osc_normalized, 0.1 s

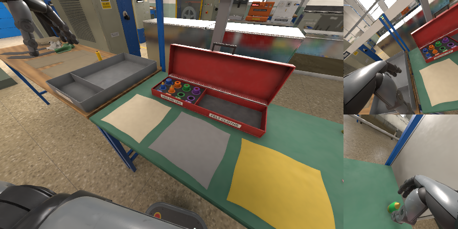R 412 -756 71, 0 1 -100, 46 -89 -1, 48, tips 17 14 124, 26 79 125, 6 79 125, -13 40 67. L 412 444 322, 0 0 -100, -100 0 0, 96, tips 17 13 122, 29 -106 123, 6 -107 125, -18 -107 121. Base. Head 14 46. Camera 128 20 419, 68 17 -72, 25 -97 0

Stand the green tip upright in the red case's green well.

[0.000, 0.002, -0.059, 0.000, 0.000, 0.000, 0.00, 0.000, 0.000, 0.000, 0.000, 0.000, 0.000, 0.000, 0.000, 0.000, 0.000, 0.000, 0.000, 0.000, 0.000, 0.000, 0.000, 0.000, 0.000, -1.00, 0.000, 0.000, 0.000, 0.000, 0.000, 0.000, 0.000, 0.000, 0.000, 0.000, 0.000, 0.000, 0.000, 0.000, 0.000, 0.000, 0.000]
